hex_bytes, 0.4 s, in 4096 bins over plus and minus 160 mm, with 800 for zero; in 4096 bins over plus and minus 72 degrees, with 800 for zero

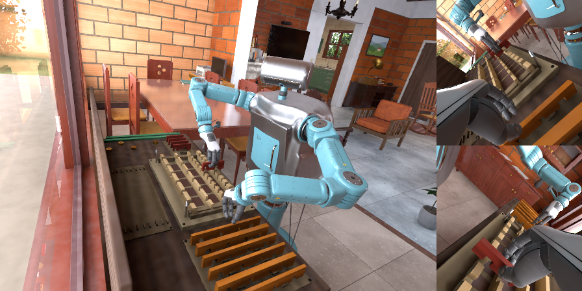R 34 505 950, 0 100 1, 46 1 -89, 6, tips 15 36 124, 24 57 125, 6 57 125. L 113 530 637, 0 100 0, 46 0 -89, 16, tips 15 -31 124, 24 -62 125, 7 -63 125. Base. Camera 586, 5 40 92, 99 -13 0

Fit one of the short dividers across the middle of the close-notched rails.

80A80D8637F38067F0FFF800800800800800800800800800800800800800800800D43800800800800800800800800800800800800
